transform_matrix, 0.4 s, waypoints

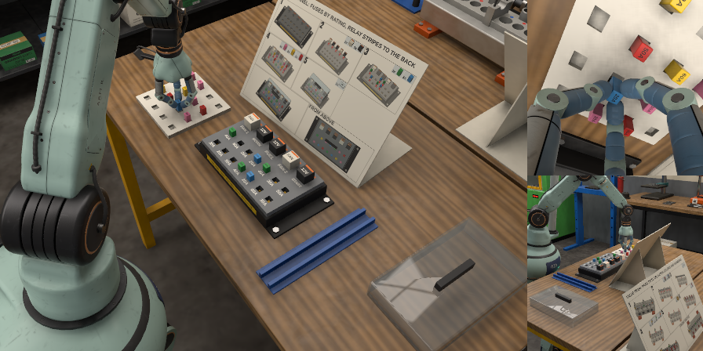R 418 292 42, 0 1 -100, 98 -18 0, 11, tips 0 -12 146, 13 7 146, -12 7 146. Base. Camera -138 -516 861, 48 45 -76, 68 -73 0
matrix: 0.184 0.983 0.003 0.418 0.983 -0.184 0.006 0.292 0.007 0.002 -1.000 0.042; gripper: 0.011; thumb: 0.000 -0.012 0.146; index: 0.013 0.007 0.146; middle: -0.012 0.007 0.146
base: 0.000 0.000 0.000

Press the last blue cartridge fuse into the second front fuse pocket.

matrix: 0.193 0.981 0.004 0.406 0.981 -0.193 0.006 0.229 0.007 0.002 -1.000 0.078; gripper: 0.000; thumb: 0.000 -0.006 0.143; index: 0.003 0.002 0.141; middle: -0.003 0.002 0.141
